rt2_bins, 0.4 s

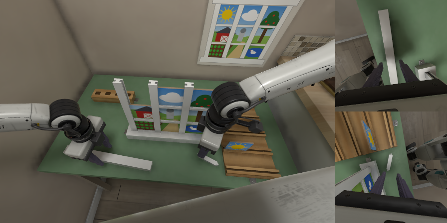R 314 -183 851, 0 1 -100, -78 62 1, 40. L 391 182 800, 0 0 -100, 92 -38 0, 60. Base. Head -12 53. Camera 143 -15 1340, 59 -12 -80, -21 -98 0

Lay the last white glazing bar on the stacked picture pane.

0 121 104 87 127 128 118 176 128 128 128 128 128 128 136 128 128 128 128 128
